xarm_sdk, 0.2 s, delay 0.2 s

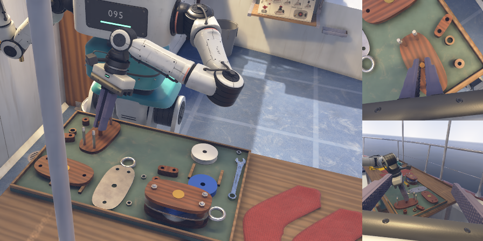R 252 -279 332, 60 80 -7, 79 -60 -7, 128. L 394 52 59, 30 -16 -94, -45 -89 0, 10. Base. Camera 1278 471 770, -80 -17 -58, -26 96 8
right.set_servo_cartesian([252.4, -279.3, 332.3, -133.6, -84.2, 6.5])
right.set_gripper_position(850)
left.set_servo_cartesian([394.5, 52.2, 59.1, 179.9, -20.0, -26.7])
left.set_gripper_position(70)
base.move(0.0, 0.0, 0.0)

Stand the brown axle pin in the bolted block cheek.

left.set_servo_cartesian([394.4, 52.2, 59.1, 179.7, -19.7, -26.7])
left.set_gripper_position(163)
